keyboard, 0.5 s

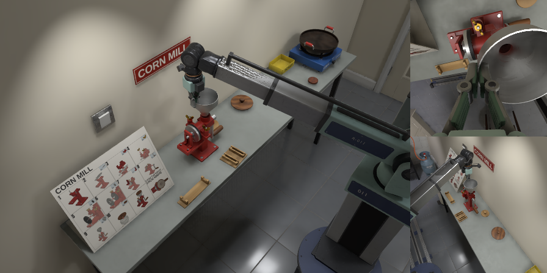R -46 959 1068, 0 100 0, 79 0 61, 2. Base. Camera 1275, 0 74 68, 100 0 0

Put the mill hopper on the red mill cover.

> d3 f13 s1 x2
